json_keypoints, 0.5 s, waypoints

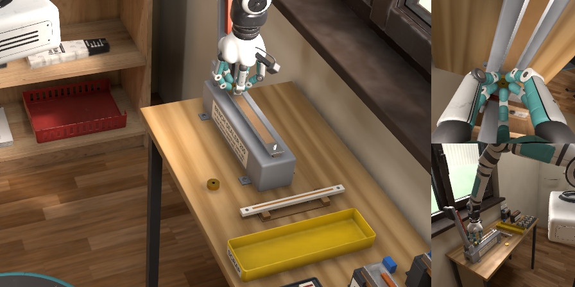R 620 -45 116, 4 13 -99, -65 75 7, 21, tips 0 -19 147, 19 -6 145, 13 13 144, -10 15 145, -17 -7 146. Base. Camera -294 -1063 1051, 50 59 -63, 80 -60 7
{"arm": {"points": [615.5, -60.8, 234.8, 633.4, -60.5, 114.4, 606.8, -29.7, 117.4], "thumb": [0.0, -19.5, 146.7], "index": [18.7, -5.5, 145.0], "middle": [12.6, 13.1, 143.9], "ring": [-9.5, 14.9, 144.6], "little": [-16.8, -7.1, 145.9]}, "base": [0.0, 0.0, 0.000]}

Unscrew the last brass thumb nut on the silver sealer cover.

{"arm": {"points": [615.2, -59.9, 231.7, 609.8, -69.4, 109.1, 628.3, -18.5, 116.5], "thumb": [0.0, -25.6, 146.2], "index": [23.9, -7.5, 146.8], "middle": [15.4, 21.1, 146.7], "ring": [-13.8, 19.7, 146.7], "little": [-24.0, -8.0, 146.3]}, "base": [-0.1, 0.1, 0.000]}
